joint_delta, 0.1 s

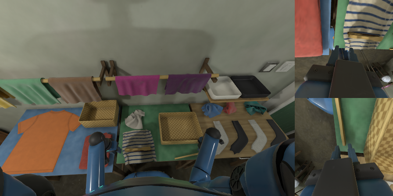R joints 36 -8 102 -7 -102 -135, 284 -392 828, -19 0 -98, 97 16 -19, 27. L joints 7 -19 120 15 -105 -3, 303 187 882, -5 -26 -97, 1 -97 26, 33. Torso joints 765. Base. Head -3 52. Camera 105 -3 1684, 62 -3 -78, -5 -100 0

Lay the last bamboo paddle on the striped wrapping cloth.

R502503490500507500500 B500500500
